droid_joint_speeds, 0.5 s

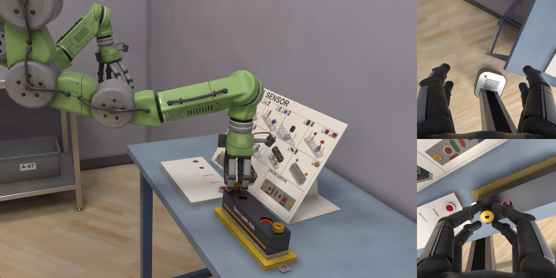R joints 19 -2 63 43 133 130 -133, 519 -348 98, 0 0 -100, -39 -92 0, 20, tips 18 -18 147, 18 18 147, -18 18 147, -18 -18 147. L joints 31 -35 80 78 124 157 -165, 406 337 191, 19 -10 -98, 28 -95 15, 126, tips 18 74 147, 18 -74 147, -18 -74 147, -18 74 147. Torso joints 826. Base. Camera -13 -1125 598, 46 80 -38, 88 -47 6

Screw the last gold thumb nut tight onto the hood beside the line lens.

[0.00, -0.04, 0.12, -0.15, 0.08, -0.12, -1.03, 0.85, 0.000, 0.000, 0.000, 0.000, 0.000, 0.000, 0.000, 0.000, 0.000, 0.000, 0.000, 0.000, 0.00, 0.00, 0.00, 0.00, 0.00, 0.00, 0.00, 0.00, 0.000, 0.000, 0.000, 0.000, 0.000, 0.000, 0.000, 0.000, 0.000, 0.000, 0.000, 0.000, 0.000, 0.000, 0.000, 0.000]
